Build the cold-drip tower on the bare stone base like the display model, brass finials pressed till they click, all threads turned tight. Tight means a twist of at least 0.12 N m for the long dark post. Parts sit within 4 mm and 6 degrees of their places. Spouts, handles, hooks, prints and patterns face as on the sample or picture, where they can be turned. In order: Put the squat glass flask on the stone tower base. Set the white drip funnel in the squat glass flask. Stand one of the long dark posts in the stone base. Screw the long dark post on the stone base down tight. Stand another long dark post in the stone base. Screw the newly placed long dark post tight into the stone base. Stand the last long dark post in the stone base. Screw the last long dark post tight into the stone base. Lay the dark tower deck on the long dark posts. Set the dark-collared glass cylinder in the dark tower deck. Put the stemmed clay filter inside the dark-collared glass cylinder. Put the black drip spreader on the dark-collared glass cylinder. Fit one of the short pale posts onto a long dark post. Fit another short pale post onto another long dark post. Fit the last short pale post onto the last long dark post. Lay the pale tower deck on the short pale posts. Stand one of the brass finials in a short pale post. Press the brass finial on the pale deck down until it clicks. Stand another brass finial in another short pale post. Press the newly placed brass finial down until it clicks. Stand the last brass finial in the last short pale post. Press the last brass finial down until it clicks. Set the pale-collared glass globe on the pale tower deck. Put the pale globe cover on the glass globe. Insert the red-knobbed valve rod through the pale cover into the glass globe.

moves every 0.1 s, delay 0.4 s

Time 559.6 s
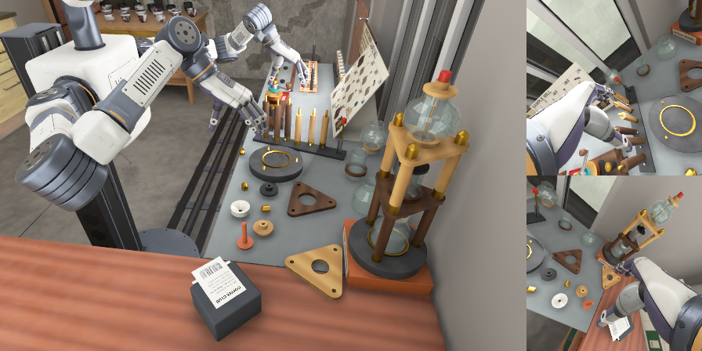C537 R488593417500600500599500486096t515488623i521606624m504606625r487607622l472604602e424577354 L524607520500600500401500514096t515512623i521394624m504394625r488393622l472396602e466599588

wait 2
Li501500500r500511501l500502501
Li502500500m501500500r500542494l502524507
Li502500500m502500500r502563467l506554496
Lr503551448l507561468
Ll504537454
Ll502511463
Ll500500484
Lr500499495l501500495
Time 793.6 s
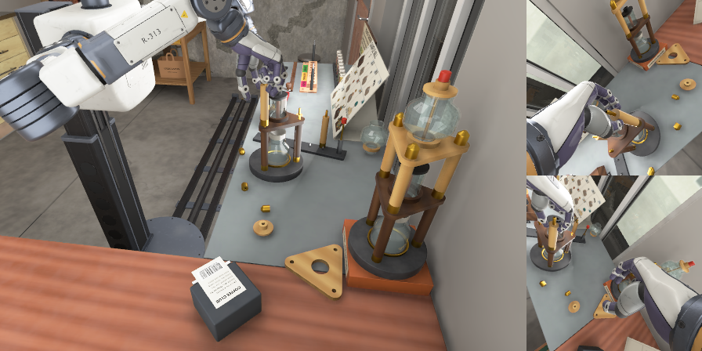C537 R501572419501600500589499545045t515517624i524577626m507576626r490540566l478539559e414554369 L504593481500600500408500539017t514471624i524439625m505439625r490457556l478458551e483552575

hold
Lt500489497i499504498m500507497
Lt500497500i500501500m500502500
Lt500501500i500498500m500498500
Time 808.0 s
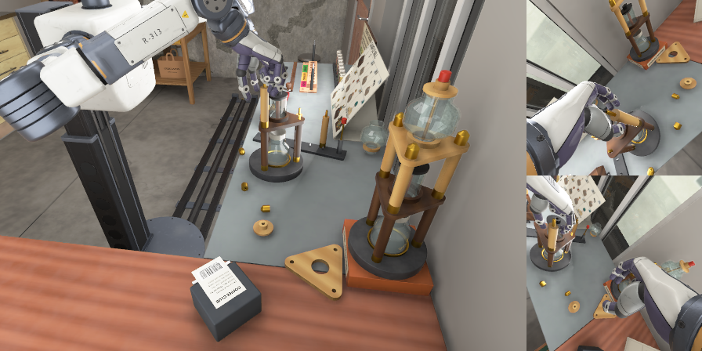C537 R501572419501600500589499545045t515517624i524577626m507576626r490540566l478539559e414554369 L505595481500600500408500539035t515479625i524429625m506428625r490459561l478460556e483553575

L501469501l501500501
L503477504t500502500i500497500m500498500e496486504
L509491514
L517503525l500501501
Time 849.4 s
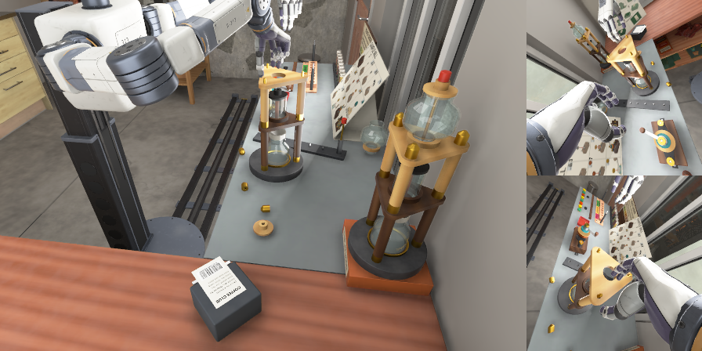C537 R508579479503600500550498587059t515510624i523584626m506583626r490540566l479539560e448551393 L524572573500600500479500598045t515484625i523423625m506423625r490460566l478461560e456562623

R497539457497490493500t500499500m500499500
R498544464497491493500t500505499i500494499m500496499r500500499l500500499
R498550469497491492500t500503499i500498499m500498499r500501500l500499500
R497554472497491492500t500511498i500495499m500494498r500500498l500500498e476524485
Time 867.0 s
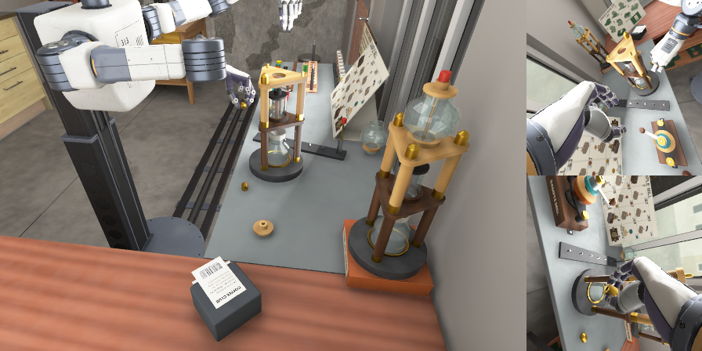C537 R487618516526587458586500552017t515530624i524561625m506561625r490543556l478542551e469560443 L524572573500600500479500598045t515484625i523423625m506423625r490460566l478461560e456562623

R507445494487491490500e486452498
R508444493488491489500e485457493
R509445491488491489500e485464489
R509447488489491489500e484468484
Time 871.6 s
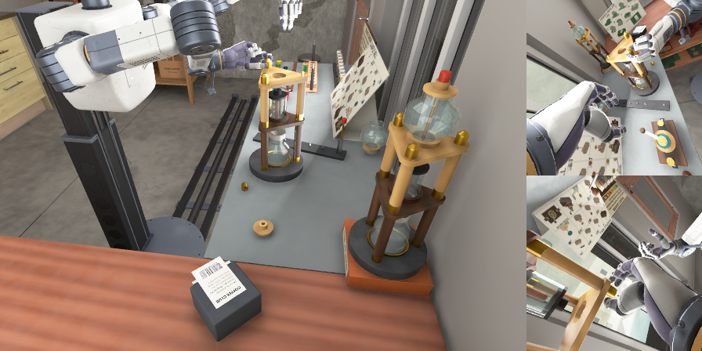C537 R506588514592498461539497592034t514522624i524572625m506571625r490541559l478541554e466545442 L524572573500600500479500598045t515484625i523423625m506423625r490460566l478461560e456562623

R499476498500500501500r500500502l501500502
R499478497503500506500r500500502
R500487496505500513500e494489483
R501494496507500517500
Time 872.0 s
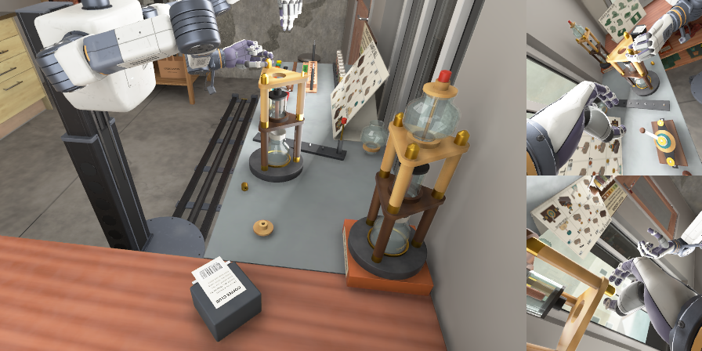C537 R507585514592498461539497592034t515522624i524571625m506571625r490540564l478540558e466543441 L524572573500600500479500598045t515484625i523423625m506423625r490460566l478461560e456562623

R500496496507500518500
R500497496507500519500
R501496495507500519500
R501497494508499519500
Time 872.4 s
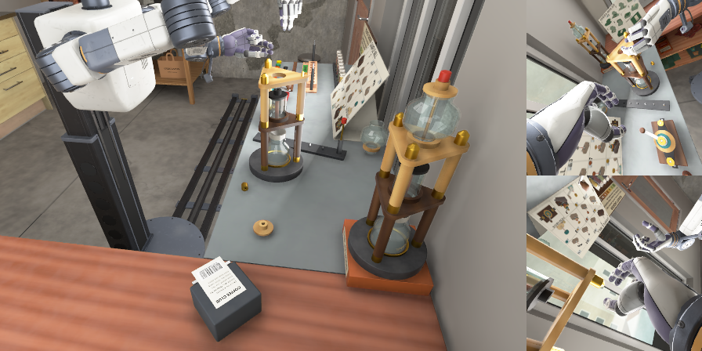C537 R506578513591513461540498592033t515522624i524571625m506571625r490540566l479539559e463538434 L524572573500600500479500598045t515484625i523423625m506423625r490460566l478461560e456562623

R501497494508499518500
R501497494507500518500e494498482
R501497495507500519500
R501497496507500519500
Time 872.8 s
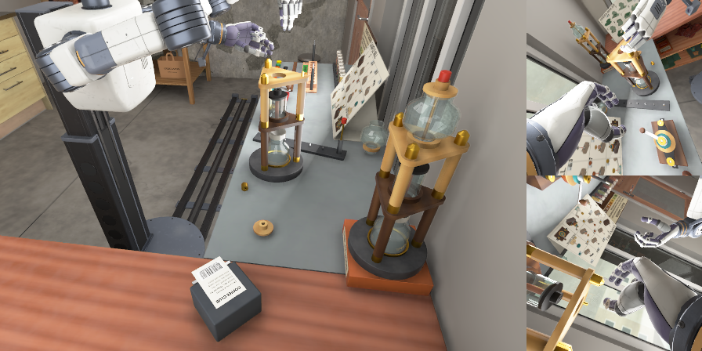C537 R506578511584540464540499592033t515522624i524571625m506571625r490540566l479539559e462539426 L524572573500600500479500598045t515484625i523423625m506423625r490460566l478461560e456562623

R501499495507500518500
R501501495506500515500
R501502496505500511500
R501505498503500506500
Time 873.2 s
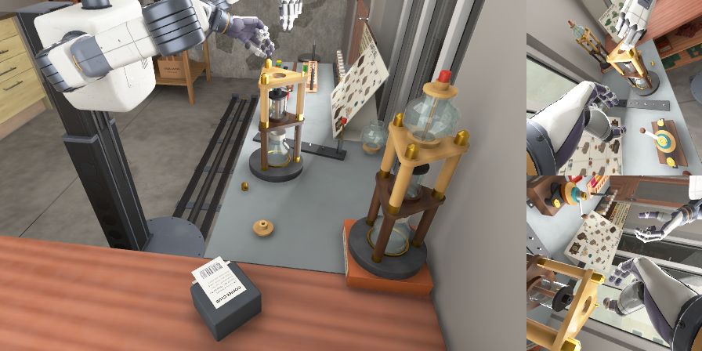C537 R506578509573561469540500592033t515522624i524571625m506571625r490540566l479539559e460539419 L524572573500600500479500598045t515484625i523423625m506423625r490460566l478461560e456562623

R501509499
R501512500
R502516500
R503518499i501502501
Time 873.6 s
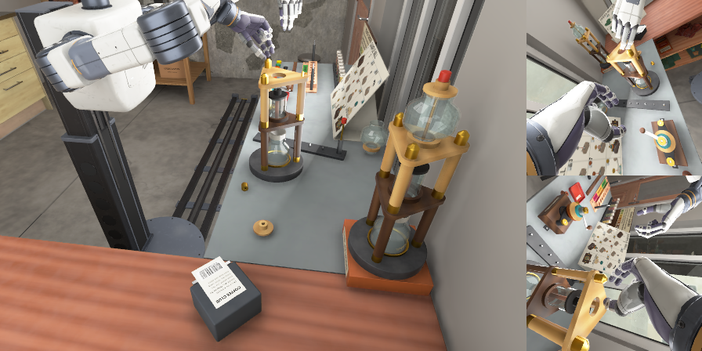C537 R506579508560576474540500592033t515522624i524571625m506571625r490540566l479539559e459541416 L524572573500600500479500598045t515484625i523423625m506423625r490460566l478461560e456562623

R503521499i502503501
R503521498i503505502
R503520498497500503500
R504520497i505506503
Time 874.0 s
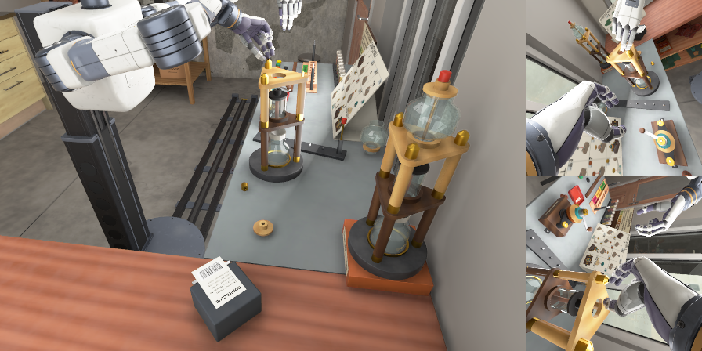C537 R506580508561576476539498592032t515522624i521568624m506571625r490540566l479539559e460543415 L523572573500600500479500598045t515484625i523423625m506423625r490460566l478461560e456562623

Ri505507503
Ri506507503
Ri507508502
R503514498e500496503 L504500497500499501500t500496500i500501500
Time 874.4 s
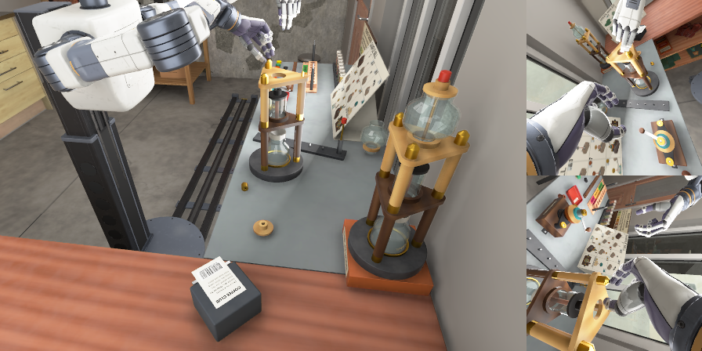C537 R506581509562575477539496592032t515522624i520568624m506571625r490540566l479539559e460544415 L523571573500600500479500598045t515484625i523423625m506423625r490460566l478461560e456562623

R502503498i508508502e498490503 L503497492500497502500t500490499i500504500m500503500r500500498l501500499
R501494499e498489503 L500493480500493503500t500496500i500501500m500501500r500500499l501500500
R501488500497500503500i508506502 L496490465499488504500t501492498i500504499m500504499r500500498l500500499
R500483495499500503500t500494500i506511500m500506500 L489490453498486504500t500499500i500501500m500501500r500500501l500500501
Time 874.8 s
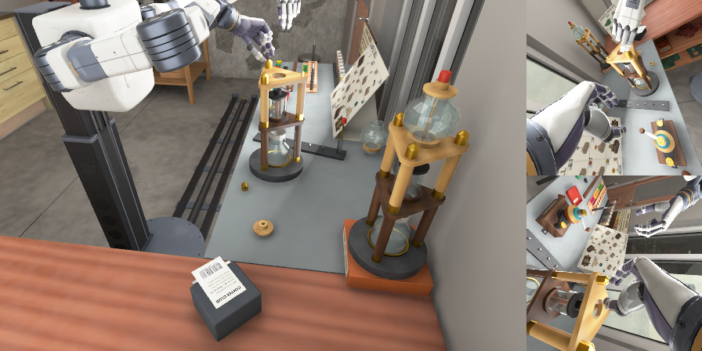C537 R506580508562575477539496592033t515522624i521569625m506571625r490540566l479539559e459543415 L523571572500600500479500598045t515483625i523423625m506423625r490460566l478461560e456562623

R498477484501501505500i498504499 L481492449498485505500t500494499i500504500m500503500r500500499l500500499
R498477468503501508500i495500499 L476493448498485505500t500505501i500500501m500501501r500500501l500500501
R498482454504501509500i494496499 L474494449497486505500t500505501
R499489444504501510500 L472496449497486504500i500499500e504493495
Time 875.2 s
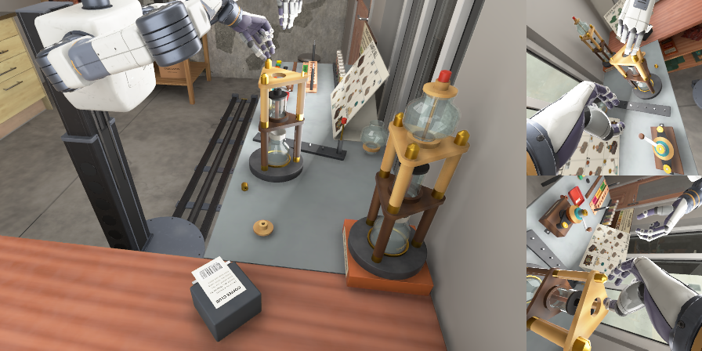C537 R506577508559577475539500592036t515522624i529576627m506571625r490540566l479539559e458540415 L522569563496600499468500595034t515475624i523427625m506426624r490460565l479461559e458560621

R498494441504502510500e472510455 L470497451497486504500e504491495
R497497441504502509500e470512458 L468497452497486504500e506490492
R497498442504501509500e470514461 L467498454496486504500e508491489
R498500442504501509500e470516465 L467501455496486504500e510490487
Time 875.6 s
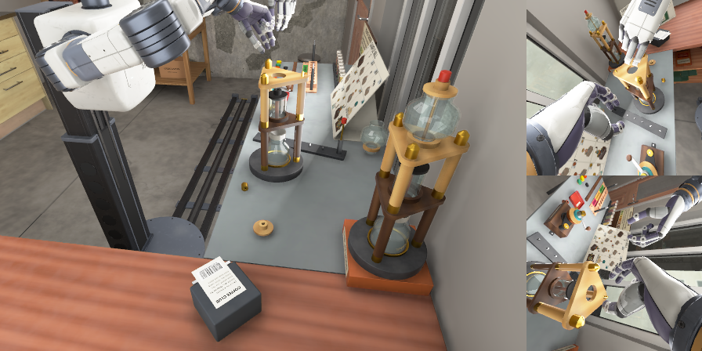C537 R505569494550584478540500591046t515517624i525578626m506577625r490540566l479539559e451541401 L512566542490599494450500586036t515478624i523427626m506427625r490460566l478461560e460558619

R499501442504501509500e470515469 L468502454496486504500e512488483
R498503442503502509500 L468506453496486504500e514486479
R498502442503502509500 L469508453496487504500
R497502441504501509500 L469513454496487504500
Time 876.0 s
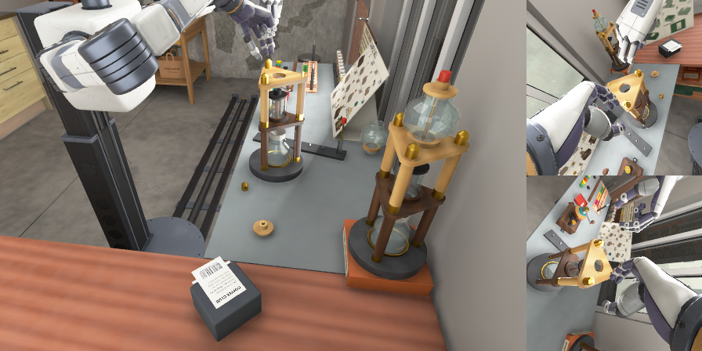C537 R503568471538591483542500591045t515516624i524577626m506577625r490540566l479539559e439546385 L499565523487598488434500575037t515479625i523427625m506427625r490460566l478461560e463554615

R498504441504501509500 L471517455496486503500
R498504442504501509500 L475523456495486503500
R498504442504502509500e480506489 L479529457495486503500
R498504442504502509500 L483536460495486503500
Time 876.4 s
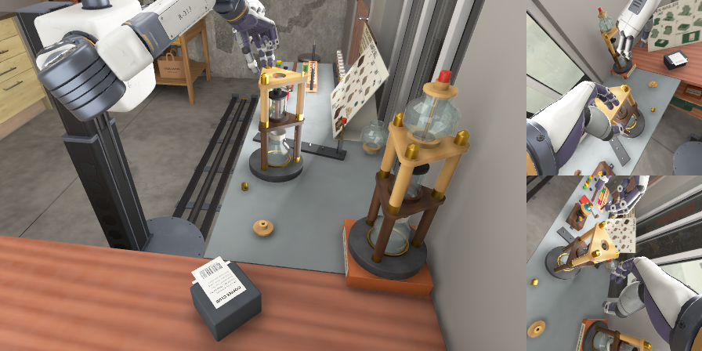C537 R502569448527595487544500590045t515516624i524577626m506577625r490540566l479539559e427552375 L486567504485597480421500561037t515479625i523427625m506427625r490460566l478461560e469549605

R498503442504501509500 L487541464495486502500
R498503447504501508500 L492546468495486502500e516513460
R499502455503501508500 L498550472495486502500
R499501465503501507500 L502552477495486502500
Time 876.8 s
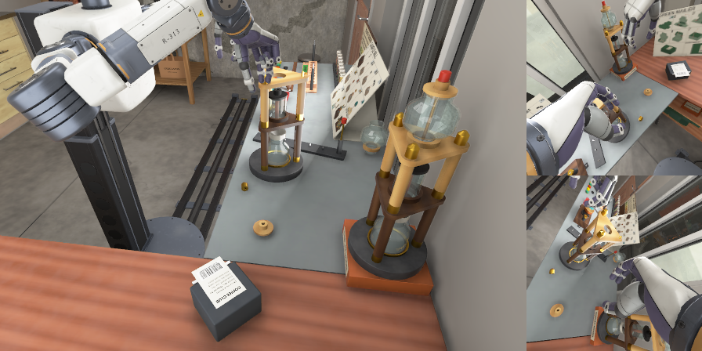C537 R500571424515599493545500589045t515516624i524577626m506577625r490540566l479539559e418556370 L476577486486595472411500545037t515479625i523427625m506427625r490460566l478461560e477548590

R500500477502501505500 L506553482495486501500
R500500488 L509554486495486500500e507535477
R500499496500500501500e501501501 L510556488495486500500e504538479
Re500497500 L512555490495486500500e502540483
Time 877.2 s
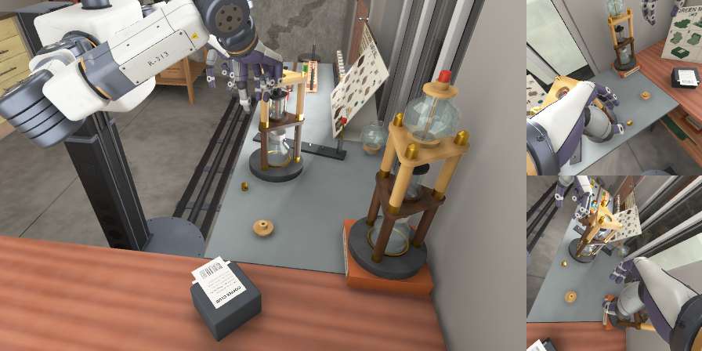C537 R499572404503600499547500589045t515516624i524577626m506577625r490540566l479539559e417557369 L474596473489592463404500527037t515479625i523427625m506427625r490460566l478461560e483556575

L513555492495486500500e499542485
L514555494495487500500e496542488
L514556496496489500500e494541491
L514555497498493500500e493536495
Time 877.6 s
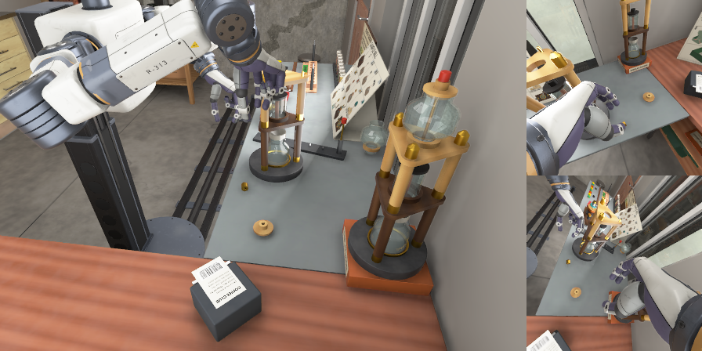C537 R499572399500600500547500588045t515516624i524577626m506577625r490540566l479539559e417557370 L478621466497589455400500506037t515479625i523427625m506427625r490460566l478461560e485571566

L514555499e492531496
L512552500e493526500
L509545500e493523498
L505534500e494518498
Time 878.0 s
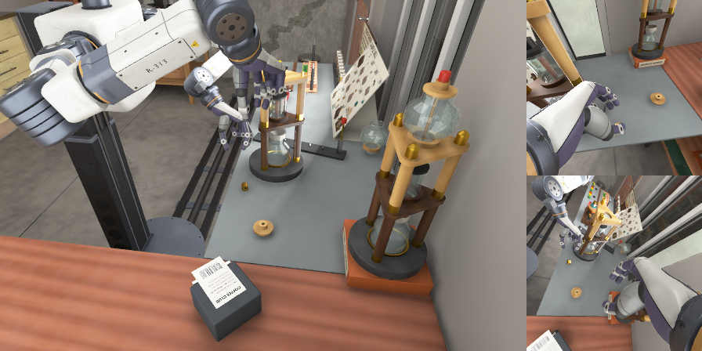C537 R499571399500600500547500588045t515516624i524577626m506577625r490540566l479539559e417557370 L483640464504587450400500492037t515479625i523427625m506427625r490460566l478461560e483587562

L502523500e495513498
L500512500e497507499
L499505500e499503499
Le500500499
